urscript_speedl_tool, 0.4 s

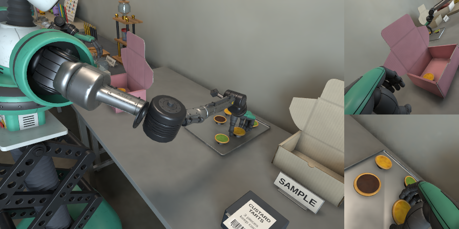R 307 571 794, 0 100 1, 74 -1 67, 59, tips 15 9 124, 21 82 125, 4 83 126, -13 83 122, -26 83 111. L -391 424 1192, 29 95 -11, -96 29 -1, 40, tips 14 -19 124, 21 -74 125, 4 -74 125, -13 -75 121, -28 -76 109. Base. Camera 594, 3 54 84, 100 -5 0

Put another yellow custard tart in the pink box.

speedl(in_tool([0.000, 0.000, 0.000, 0.00, 0.00, 0.00]), a=5) # right
rq_move(119) # right
set_thumb([0.000, -0.002, 0.000]) # right
set_index([0.000, -0.016, 0.000]) # right
set_middle([0.000, -0.001, -0.002]) # right
set_ring([0.000, -0.016, 0.000]) # right
set_little([-0.001, 0.005, 0.000]) # right
speedl(in_tool([0.000, 0.000, 0.000, 0.00, 0.00, 0.00]), a=5) # left
rq_move(149) # left
set_thumb([0.000, 0.000, 0.000]) # left
set_index([0.000, 0.000, 0.000]) # left
set_middle([0.000, 0.000, 0.000]) # left
set_ring([0.000, 0.000, 0.000]) # left
set_little([0.000, 0.000, 0.000]) # left
set_base([0.000, 0.000, 0.000])
